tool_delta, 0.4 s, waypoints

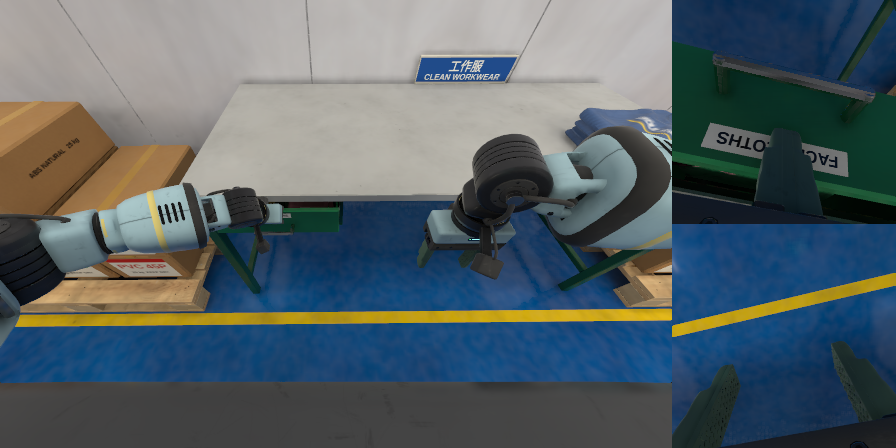R 204 385 213, 0 100 0, -100 0 0, 71. L -193 523 431, 0 83 56, -100 1 -2, 0. Base. Head 0 52. Camera 1265, 0 79 62, 100 0 0

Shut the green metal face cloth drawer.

R499500500 L483500510500498500500 B500500500
